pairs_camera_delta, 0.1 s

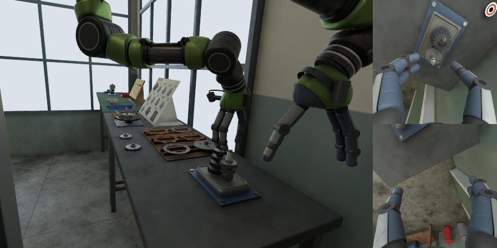R 218 55 378, -6 97 24, 100 4 8, 126, tips 0 -75 146, 12 74 147, -12 74 147. L 120 47 582, -6 97 24, 71 -13 69, 60, tips 0 39 145, 12 -38 146, -12 -38 147. Base. Camera 319, 6 -97 -24

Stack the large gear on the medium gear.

R: position x=+0 y=+0 z=+0 | L: position x=-18 y=-40 z=+37 rotation rx=+0.8 ry=-4.9 rz=-1.0 grip=+1 thumb thumb_x=+0 thumb_y=+0 thumb_z=+0 index index_x=+0 index_y=-1 index_z=+0 middle middle_x=+0 middle_y=-1 middle_z=+0 | base forward=+0 left=+0 turn_left=+0.0
